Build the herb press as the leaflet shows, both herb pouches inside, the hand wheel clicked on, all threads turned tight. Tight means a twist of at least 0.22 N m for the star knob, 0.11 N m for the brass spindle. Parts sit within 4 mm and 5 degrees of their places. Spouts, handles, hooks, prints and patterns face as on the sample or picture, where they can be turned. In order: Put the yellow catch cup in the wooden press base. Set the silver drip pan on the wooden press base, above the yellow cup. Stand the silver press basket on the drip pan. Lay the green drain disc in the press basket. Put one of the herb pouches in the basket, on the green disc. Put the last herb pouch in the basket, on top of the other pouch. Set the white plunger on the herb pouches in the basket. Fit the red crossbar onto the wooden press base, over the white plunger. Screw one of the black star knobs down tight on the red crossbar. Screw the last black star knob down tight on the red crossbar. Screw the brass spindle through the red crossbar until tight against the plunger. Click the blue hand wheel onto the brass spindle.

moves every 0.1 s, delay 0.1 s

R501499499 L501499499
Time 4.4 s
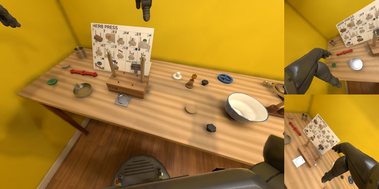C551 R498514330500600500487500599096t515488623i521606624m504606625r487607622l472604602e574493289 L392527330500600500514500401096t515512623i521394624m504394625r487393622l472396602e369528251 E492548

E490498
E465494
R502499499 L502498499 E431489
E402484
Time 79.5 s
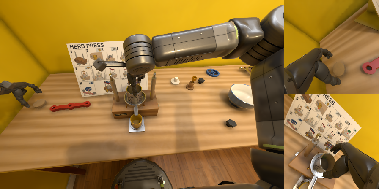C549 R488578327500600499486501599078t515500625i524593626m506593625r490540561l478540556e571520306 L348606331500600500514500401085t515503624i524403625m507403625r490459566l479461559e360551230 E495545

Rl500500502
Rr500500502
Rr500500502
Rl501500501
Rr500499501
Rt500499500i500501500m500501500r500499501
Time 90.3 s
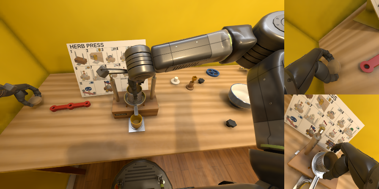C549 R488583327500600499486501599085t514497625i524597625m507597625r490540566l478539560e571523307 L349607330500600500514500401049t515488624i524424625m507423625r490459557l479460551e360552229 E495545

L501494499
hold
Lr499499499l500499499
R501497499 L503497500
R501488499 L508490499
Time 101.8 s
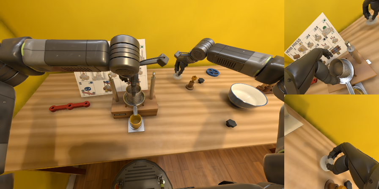C549 R556598380500600500485500599016t515529624i523558625m506561625r490543556l478541551e606543293 L487577327500600500515500401079t515500624i524406625m507407626r490460566l478461559e411530296 E495545

R477470497e489485507 L486464499e488481489
R463467492e484481510 L472460499
R454470485e483482510 L457471499
R452475479e484484508 L447488499
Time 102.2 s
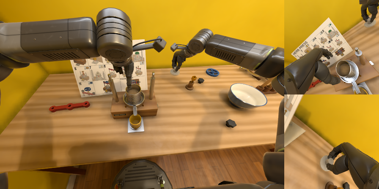C549 R548588380500600500485500599016t515529624i523558625m506561625r490543556l478541551e602538295 L481565327500600500515500401079t515500624i524406625m507407626r490460566l478461559e406524291 E495545

R453477474 L442502500
R455479470 L443510500500499500500
R457481467 L445518499
R457482465 L446521499
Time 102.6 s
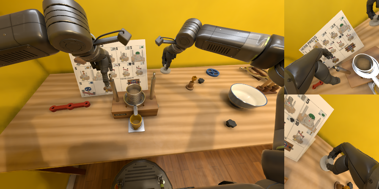C549 R529579370500600500485500599016t515529624i523558625m506561625r490543556l478541551e597532298 L460564327500600500515500401079t515500624i524406625m507407626r490460566l478461559e388529280 E495545

R459483463e481482505 L447523500e462521462
R460484461 L447525500500499500500
R461485460 L449526499
R462486459 L450528500
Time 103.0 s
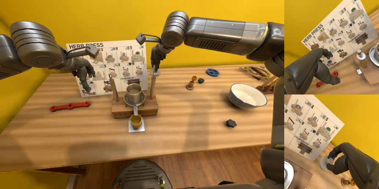C549 R512572356500600500485500599016t515529624i523558625m506561625r490543556l478541551e589525300 L438574327500600500516500401079t515500624i524406625m507407626r490460566l478461559e373538265 E495545

R462487459 L451529500
R464489458e471481503 L452530500
R466491459 L453531500501499500500
R471494461 L453532500
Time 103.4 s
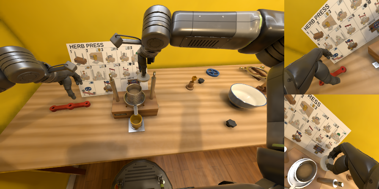C549 R496567339500600500485500599016t515529624i523558625m506561625r490543556l478541551e579518302 L417586328500600499516499401079t515500624i524406625m507407626r490460566l478461559e364546249 E495545

R480502472 L456533500
R490508484 L460533500
R498508494 L474528500
L486522500
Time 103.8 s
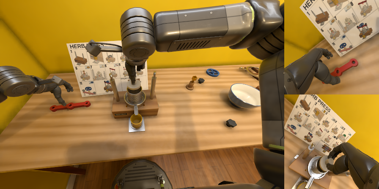C549 R487568327501600500485500599016t515529624i523558625m506561625r490543556l478541551e571515304 L399600328501600500517500401079t515500624i524406625m507407626r490460566l478461559e361551237 E495545

L496512499
hold
hold
hold
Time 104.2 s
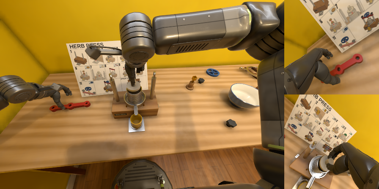C549 R487569327500600500485500599016t515529624i523558625m506561625r490543556l478541551e570515303 L394607328501600500517500402079t515500624i524406625m507407626r490460566l478461559e361552234 E495545

hold
L502498500
R502499499 L503498500
R503499499 L504498500
hold
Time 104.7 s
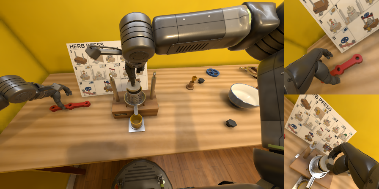C549 R487569327500600500485500599016t515529624i523558625m506561625r490543556l478541551e571515304 L395606328501600500517500402079t515500624i524406625m507407626r490460566l478461559e361552235 E495545

hold
R501499500
hold
R501502500
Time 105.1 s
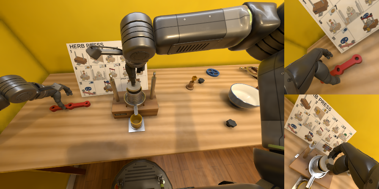C549 R487569327500600500485500599016t515529624i523558625m506561625r490543556l478541551e571515303 L395606328501600500517500402079t515500624i524406625m507407626r490460566l478461559e361552235 E495545

R501505499
R501507499
R501508499
R501513499
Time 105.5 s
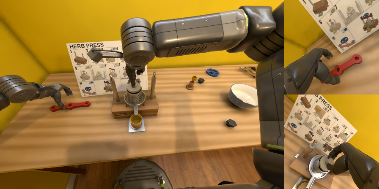C549 R487571327500600500485500599016t515529624i523558625m506561625r490543556l478541551e571516304 L395606328501600500517500402079t515500624i524406625m507407626r490460566l478461559e361552235 E495545

R501518499
R501516499
R501510499e498501501
R501504499e499499500
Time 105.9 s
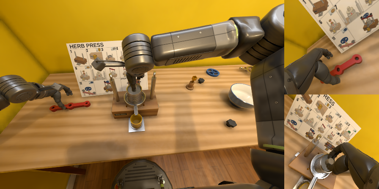C549 R487578327500600500485500599016t515529624i523558625m506561625r490543556l478541551e570520306 L395606328501600500517500402079t515500624i524406625m507407626r490460566l478461559e361552235 E495545

hold
hold
hold
Rt501511498i499495499m500494498 L502502495500499501500t500496500i500505500m500504500
Rt500502500i500499500m500499500 L503507491m500505500
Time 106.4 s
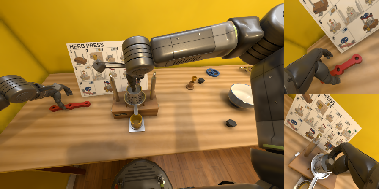C549 R487578327500600500485500599016t515529624i523558625m506560625r490543556l478541551e570520306 L395606328500600500517500402079t515500624i524406625m507407626r490460566l478461559e361552235 E495545

Rt500499500i500501500m500501500 L503509492t500496500i500505500
Rt500499500i500502500m500502500 L502509497t500496500i500505500m500505500
Rt500499500i500502500m500502500 L501508499t500496500i500505500m500505500
Rt500498500i500503500m500503500 L501508500t500496500i500505500m500505500
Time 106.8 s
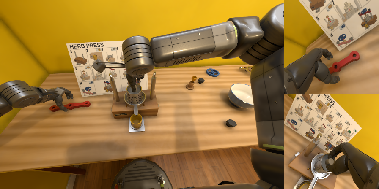C549 R487578327500600500485500599020t515526625i524560626m506562625r490543556l478541551e570520306 L396611326500600500518500402066t515495624i524413625m507413626r490460566l478461559e361553234 E495545

Rt500493500i500510500m500509500r500498502l500499501 L501507499t500496500i500505500m500505500
Rt500492500i500512500m500510500r500499504l500499503 L501506499t500496500i500505500m500505500
Rt500496500m500507500r501497505l501497504 L501506499t500496500i500505500m500505500
Rr500499506l501499505 L501505500t500496500i500505500m500505500
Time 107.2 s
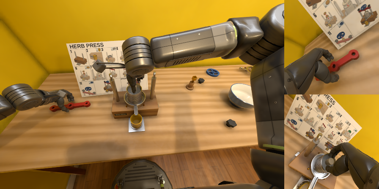C549 R487579327500600500485500599036t515520625i524571626m506572626r490541558l478540553e570520306 L396614326500600500518500402055t515490624i524420625m507419626r490460566l478461559e361553234 E495545

Rt500501500r500500504 L501504500t500496500i500505500m500506500e500497502
Rr500500504l501500503 L501503499t500496500i500505500m500506500
Rr500500502l500500502 L501501499t500496500i500505500m500506500
Rr500500502l500500502 Lt500495500i500505500m500506500
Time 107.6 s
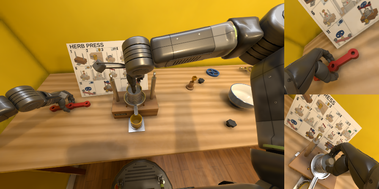C549 R487578327500600500485500599038t515520625i524573626m506573626r490540564l479539558e570520306 L396616326500600500518500402044t515485624i524426625m507427626r490460566l478461559e361553235 E495545

Lt500495500i500505500m500506500
Rr500500501 Lt500495500i500505500m500500499
Lt500495500i500505500
Lt500499500i500503500
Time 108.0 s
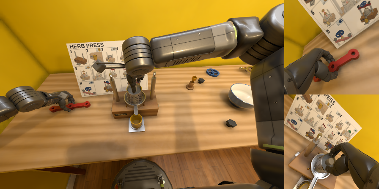C549 R487578327500600500485500599037t515520625i524573626m506573626r490540566l478539559e570520306 L396616326500600500518500402034t515480625i524432626m507430625r490460566l478461559e361553235 E495545

Lt500493499i499503499m500506499r500500499
Lt501485497i499507498m499510498r500500497l501500497
Lt502479495i498510497m499512497
Lm499509497r500500497
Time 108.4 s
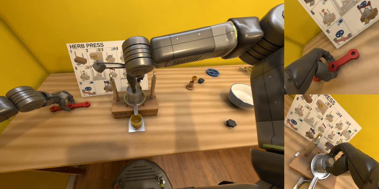C549 R487578327500600500485500599037t515520625i524573626m506573626r490540566l478539559e570520306 L396616326500600500518500402031t515479624i524432625m506432625r490460564l479461558e361553235 E495545

Lt501485497i499508498m500507498r500500497l501500498
Lt501486497l501499498
Lr500500497l500500498
L501498500r500500497l500500498
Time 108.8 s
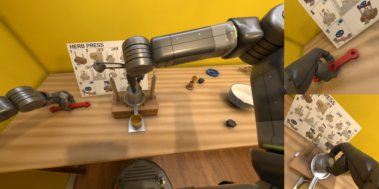C549 R487578327500600500485500599037t515520625i524573626m506573626r490540566l478539559e570520306 L396616326500600500518500402031t515479624i524433625m506433625r490460561l479460555e361553235 E495545

L501494500
L501489500r500499497l500499498
L501480499t501484497m500508498l500499498
L501474499t501482496i499509498
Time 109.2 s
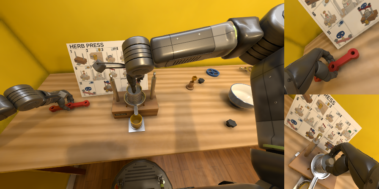C549 R487578327500600500485500599037t515520625i524573626m506573626r490540566l478539559e570520305 L396614326500600500518500402031t515479624i524433625m506432625r490460558l479460553e361553234 E495545

L501473499t501484497i499508498r500499499l500499499
L502477500t501482496i499509498m500509497
L502486499t501480495i498510497m500510496r499498499
L501493499t501479495
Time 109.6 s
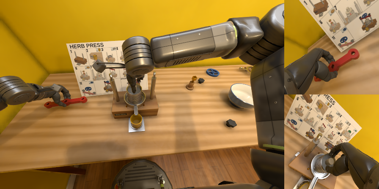C549 R487578327500600500485500599037t515520625i524573626m506573626r490540566l478539559e570520306 L396605326500600500518500402031t515479624i524433625m507433625r490459556l478459551e361551233 E495545

Lm499510496
hold
R501497499t500498500i500502500m500502500 L502497500
R501488499t500493500i500508500m500508500 L508490502
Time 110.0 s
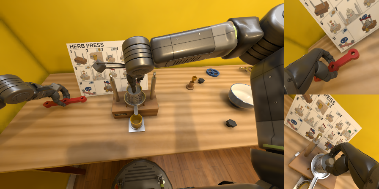C549 R487578327500600500485500599038t515520625i524573626m506573626r490540566l478539559e570520306 L396604326500600500518500402031t515479624i524433625m506433625r490457556l478458551e361551233 E495545

R503476499t500488500i500512500m500512500 L516481506
R511463500 L529473511
R521458500 L539468514
R536466500m500502500e535489483 L546466515
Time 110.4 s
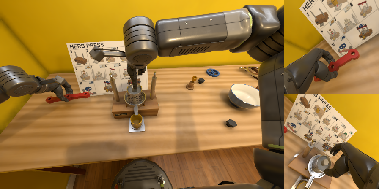C549 R490568327500600500485500599060t515509625i524584626m506584626r490540566l478539559e573516304 L404597329500600500518500402031t515479624i523433625m506433625r490457556l478458551e362550239 E495545

R549480499500499500500i500501500e546499481 L548465514
R556495498e553509479 L549466513e519482542
R556503496500499500500e552516478 L549466511500501500500
R556509495500499500500e552520474 L548466509500502500500
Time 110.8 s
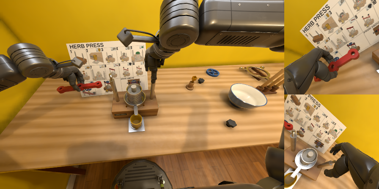C549 R509561327500600500484500599062t515508625i524586626m506585626r490540566l478539559e590516296 L423583335500600500518500402030t515479624i523433625m506433625r490457556l478458551e367545256 E495545

R554512493500498500500e550523470 L547467508500502500500
R554515492e548526466 L549467506500502500500
R554517491e545528462 L550466504500502500500
R553518491499499500500e540529459 L549467501500502500500
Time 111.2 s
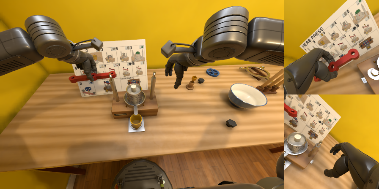C549 R531567325500600500482500598062t515508625i524586626m506586626r490540566l478539559e610525283 L442570339500600500515500401030t515479624i523433625m506433625r490457556l478458551e378537272 E495545

R553519489500498500500e538531452 L550467499500502500500
R551518488500498499500 L549469495500502500500
R550519487 L549469492500502500500
R550520486500499500500 L549470488501502500500
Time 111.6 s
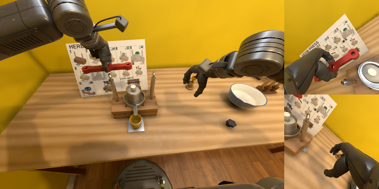C549 R552575321500600500480500598062t515508625i524586626m506586626r490540566l478539559e626537264 L463557338500600500513500401030t515479624i523433625m506433625r490457556l478458551e392527283 E495545

R549520486500499500500 L547474484500502500500
R549519485500499500500 L545481477e535479510
R548519483500498499500 L539490474500501500500e530483507
R547520482 L524503479e518493505
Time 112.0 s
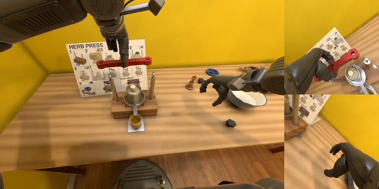C549 R573584315500600500479500598062t515508625i524586626m506586626r490540566l478539559e633551241 L482549331499600500510500401030t515479624i523433625m506433625r490457556l478458551e407519290 E495545

R547521481 L511513488500501499500e506503504
R547520481500499500500 L501512496
R547520480e488522452
R544521479e486520457
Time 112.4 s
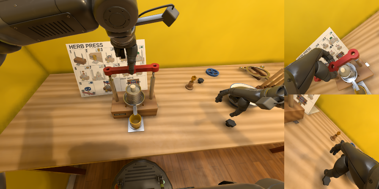C549 R593593308500600500477500597062t515508625i524586626m506586626r490540566l478539559e632560218 L487553327500600500509500400030t515479624i523433625m506433625r490457556l478458551e412518292 E495545

R540521480
R528520485500499499500
R514518492
R504510498
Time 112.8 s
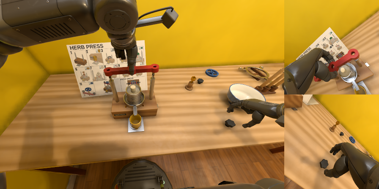C549 R607602301500600500476500597062t515508625i524586626m506586626r490540566l478539559e627567203 L487553327500600500509500400030t515479624i523433625m506433625r490457556l478458551e411518292 E495545

hold
hold
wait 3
R498499500 L498500501
R496498501 L497500501
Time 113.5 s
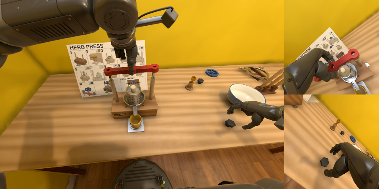C549 R608604300500600500476500597062t515508625i524586626m506586626r490540566l478539559e626567202 L487553327500600500509500400030t515479624i523433625m506433625r490457556l478458551e411518292 E495545

hold
L498499500
hold
hold
L500501500500499502500
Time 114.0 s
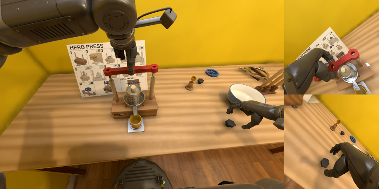C549 R608604301501600500476500597062t515508625i524586626m506586626r490540566l478539559e627567202 L487554327500600500509500400030t515479624i523433625m506433625r490457556l478458551e411518292 E495545

L500503501500499503500
L500504501t502479495m500511496
L500505500
R499499500 L499505500500500500500
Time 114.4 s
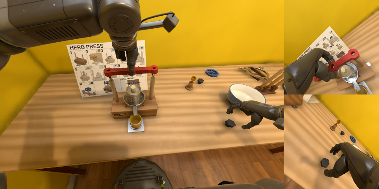C549 R608604301500600500476500597062t515508625i524586626m506586626r490540566l478539559e626567202 L487555328497600500510500401030t515479624i523433625m506433625r490457556l478458551e412518293 E495545

L498505500
hold
L499500500
hold
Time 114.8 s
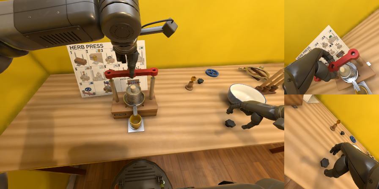C549 R608604301500600500476500597062t515508625i524586626m506586626r490540566l478539559e626567202 L487557328497600500510500401030t515479624i523433625m506433625r490457556l478458551e412519293 E495545

hold
L499503500
L499508500
L499512500
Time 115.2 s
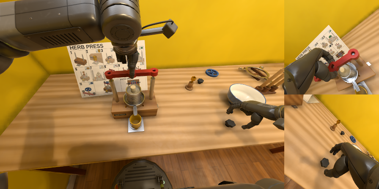C549 R608604301500600500476500597062t515508625i524586626m506586626r490540566l478539559e626567202 L487558328497600500510500401030t515479624i523433625m506433625r490457556l478458551e412520293 E495545

L498512500
L498510500
L499506500
L500503500
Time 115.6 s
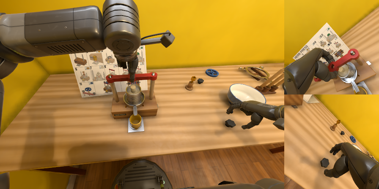C549 R608604301500600500476500597062t515508625i524586626m506586626r490540566l478539559e626567202 L487563328497600500510500401030t515479624i523433625m506433625r490457556l478458551e412522294 E495545

hold
hold
hold
R499501500500494500500 L498501500t501489498i500504499m500506498
R499503499500489501500 Lt500499500i500500501m500501500
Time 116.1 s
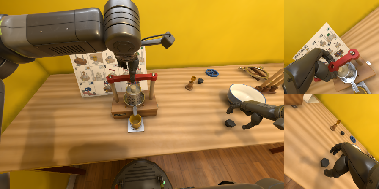C549 R608604301500600500475500597062t515508625i524586626m506586626r490540566l478539559e626567202 L487563328497600500510500401030t515479624i523433625m506433625r490457556l478458551e412523294 E495545

R500504499500487501500e500505502 Lt500501500i500499500m500499500
R500505499500488500500 Lt500501500i499499500m500498500
R499509499500492500500 Lt500502500i500498500m500498500
R499512500 L499500500t500502500i500497500m500497500
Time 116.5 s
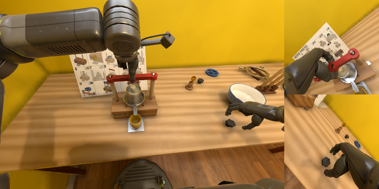C549 R608606300500600500459500591062t515508625i524586626m506586626r490540566l478539559e626568203 L487563327497600500510500401035t515481625i523431626m507431625r490457556l478458551e412523294 E495545

R499514500 Lt500508500i500490500m500491500r500500503l500501501
R499513500 Lt500506500i500490500m500490500r500501504l501502505
R499511500 Lt500503500r500502507l500501504
R499508500 Ll500501503
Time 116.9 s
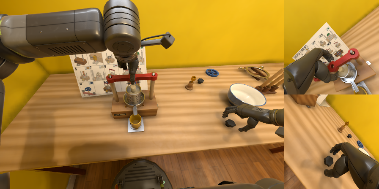C549 R608612300499600500458500591062t515508625i524586626m506586626r490540566l478539559e626567202 L487564327497600500510500401050t515487625i524422626m507422625r490458559l478460554e412523294 E495545

R499505500 Lr500499503l500500502
Lr500500502
Lr500500502l501500502
hold
Rt500501500i500498500m500497500 Ll500500502
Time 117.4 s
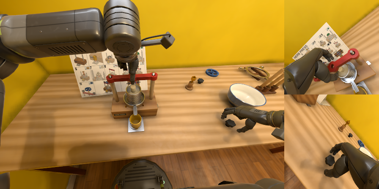C549 R608614300499600500458500591062t515508625i524586626m506586626r490540566l478539559e626567202 L487564327497600500510500401051t515487625i524420626m507420625r490459565l478460557e412523294 E495545

Rt500504500i500496500m500495500 Lr500501501l500500502
R499499500500499500500i500496500m500495500
Rt500504500i500496500m500495500
R499499500500500500500t500504500i500495500m500495500
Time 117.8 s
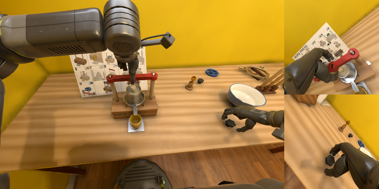C549 R608614300499600500457500590055t515511625i524582626m506581626r490540566l478539559e626567202 L487564327497600500510500401051t515487625i524420626m507420625r490460566l478460560e412523294 E495545

Ri500495500m500494500
Rt500504500i500495500m500494500
Rt500504500i500494500m500494500
Rt500504500i500494500m500494500
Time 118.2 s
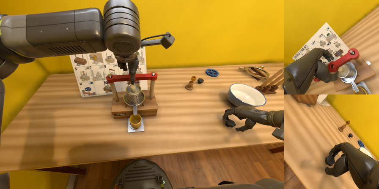C549 R608614300499600500458500591044t515516625i524576626m506574626r490540566l478539559e626567202 L487564327497600500510500401051t515487625i524420626m507420625r490460566l478460560e412523294 E495545

Rt500505500i500494500m500494500
Rt500505500i500494500m500494500
Rt500505500i500494500m500494500
Rt500501500i500494500m500499500
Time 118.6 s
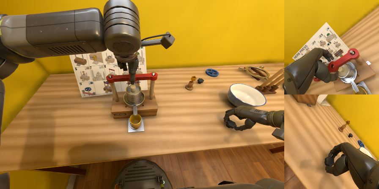C549 R608614300499600500458500591033t515520625i524568626m506567626r490540566l478539559e626567202 L487564327497600500510500401051t515487625i524420626m507420625r490460566l478460560e412523294 E495545

Rt500503499i500498499m500498499
Rt501512498i499496499m500495498r500500499
Rt501519496i499494498m500491497r500500497l501500497
Ri499493498
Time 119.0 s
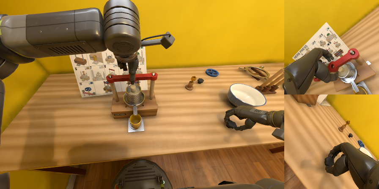C549 R608614300499600500458500591031t515520625i524566626m507566626r490540565l478539559e626567202 L487564327497600500510500401051t515487625i524420626m507420625r490460566l478460560e412523294 E495545

Ri499492498m499491497r500500497
R499498500r500500497l501501498
R499494500i499492498l501501498
R499489500t501517496r500500497l500500498
